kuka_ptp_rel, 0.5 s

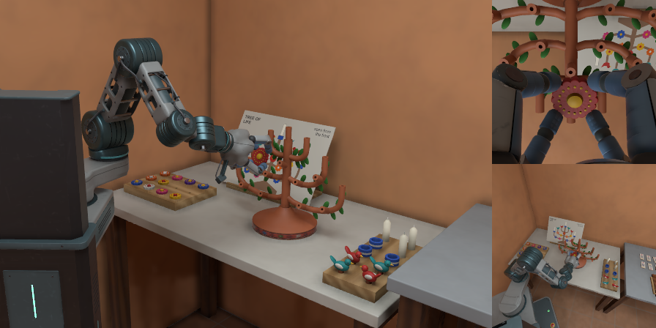R joints 31 103 29 118 -70 16 -106, 210 -517 266, 68 -59 -43, 69 34 64, 49, tips 0 -33 157, 34 0 157, 0 35 157, -33 0 157. Torso joints 574. Base. Camera -1284 -445 712, 95 -2 -30, -2 -100 2

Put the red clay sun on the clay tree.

PTP_REL {A1 0.84, A2 -1.67, A3 0.94, A4 -1.66, A5 0.07, A6 -0.15, A7 1.04}
GRIP(34.0)
